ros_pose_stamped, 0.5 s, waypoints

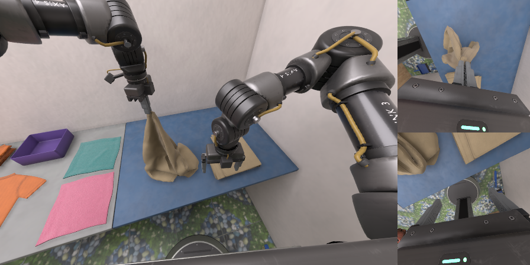R 372 -104 237, 0 0 -100, 0 -100 0, 110. L 578 165 365, 0 0 -100, 98 -19 0, 3. Base. Camera 131 -6 681, 70 -5 -72, -7 -100 0
right_pose: {position: {x: 0.3724, y: -0.1044, z: 0.2373}, orientation: {x: -1.000, y: 0.000, z: 0.000, w: 0.000}}
right_gripper: {position: 0.1100}
left_pose: {position: {x: 0.5783, y: 0.1653, z: 0.3647}, orientation: {x: 0.773, y: 0.635, z: 0.002, w: 0.002}}
left_gripper: {position: 0.0029}
base: {forward: 0.0000, left: 0.0000, turn_left: 0.000}

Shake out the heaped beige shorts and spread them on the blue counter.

right_pose: {position: {x: 0.3723, y: -0.1043, z: 0.2374}, orientation: {x: -1.000, y: 0.000, z: 0.000, w: 0.000}}
left_pose: {position: {x: 0.5718, y: 0.1535, z: 0.4395}, orientation: {x: 0.746, y: 0.666, z: 0.002, w: 0.001}}
left_gripper: {position: 0.0008}
